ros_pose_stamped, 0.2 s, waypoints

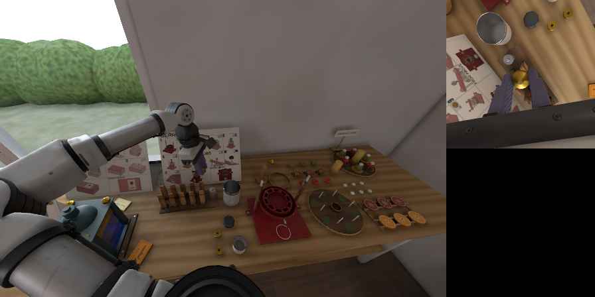R 651 20 263, -8 -21 -97, -92 39 -1, 24. Base. Head -7 39. Camera 255 -10 676, 77 -9 -63, -12 -99 0
pose: {position: {x: 0.6506, y: 0.0204, z: 0.2632}, orientation: {x: 0.550, y: -0.827, z: 0.066, w: 0.090}}
gripper: {position: 0.0239}
base: {forward: 0.0000, left: 0.0000, turn_left: 0.000}
head: {pan: -0.122, tilt: 0.679}

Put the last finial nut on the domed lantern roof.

pose: {position: {x: 0.6307, y: 0.0655, z: 0.2633}, orientation: {x: 0.716, y: -0.689, z: 0.082, w: 0.077}}
gripper: {position: 0.0000}
head: {pan: -0.124, tilt: 0.679}
